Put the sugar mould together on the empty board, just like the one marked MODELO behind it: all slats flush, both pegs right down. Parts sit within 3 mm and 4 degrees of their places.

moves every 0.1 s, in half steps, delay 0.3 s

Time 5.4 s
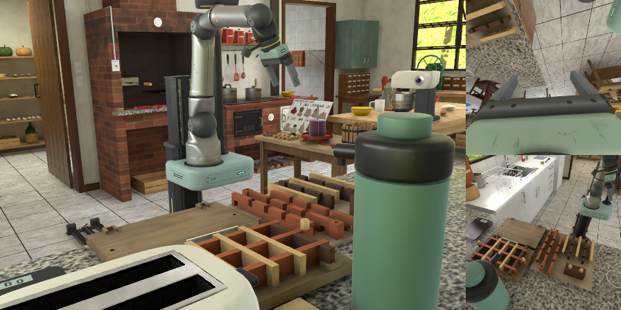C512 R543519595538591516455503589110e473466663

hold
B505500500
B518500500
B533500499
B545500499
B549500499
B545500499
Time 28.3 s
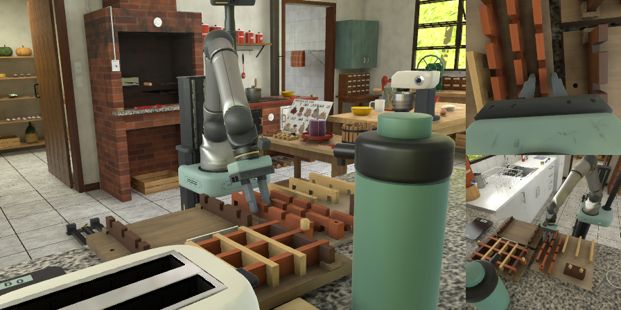C512 R515591499522593470419500441032e488486591

hold
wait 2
R498474499
R498444499
R497412497
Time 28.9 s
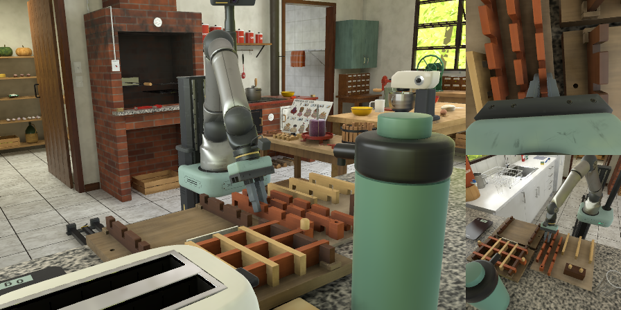C512 R515591499522593470419500441013e488486591

R492396490500502500500
R485398479500514500500
R475414469500528500500
R471440461500540500500
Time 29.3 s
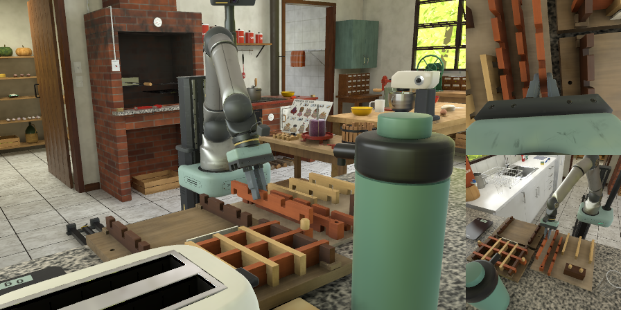C512 R514579499522593470419500441013e488483596

R466462458500550500500
R464480457500554500500
R462490455498556499500
R462498455498556499500
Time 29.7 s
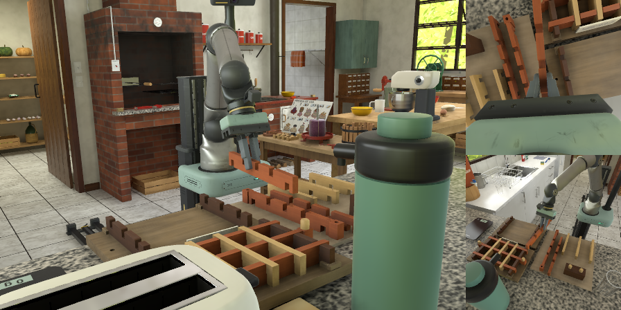C512 R509560492515593466409500459013e490481599

R463504459500554500500
R463508459500554500500
R465512460498556501500
R467516462499556502500
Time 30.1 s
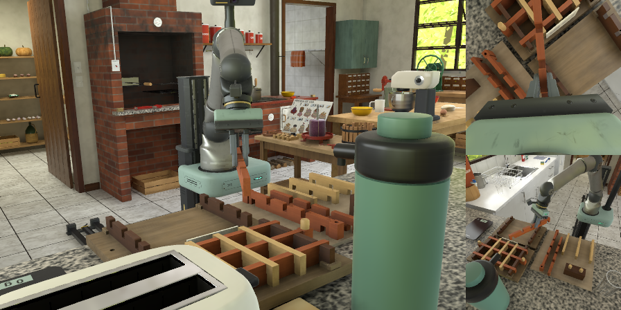C512 R501558483500593463400500500013e496486593

R464516464500554500500
R463522461498554499500
R463528461498554499500
R465540460500550500500
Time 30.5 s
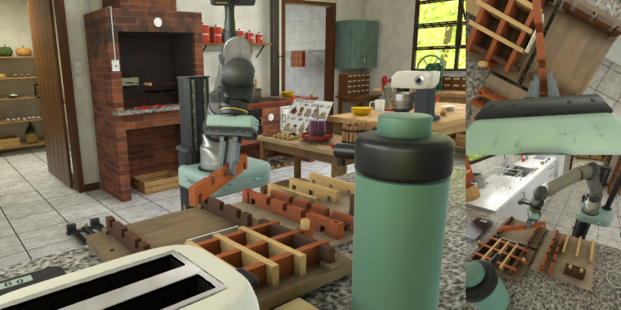C512 R493560474484593466409500542013e502495583

R467548460500540500500
R476548473499522502500
R487540486
R497522495498500499500
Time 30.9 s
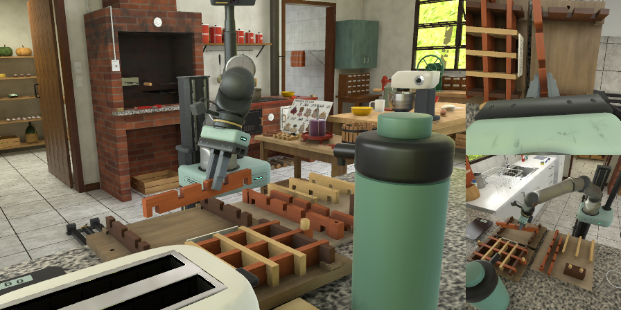C512 R485567465472593475434500575013e502513570

R499512498
R500504500
hold
hold
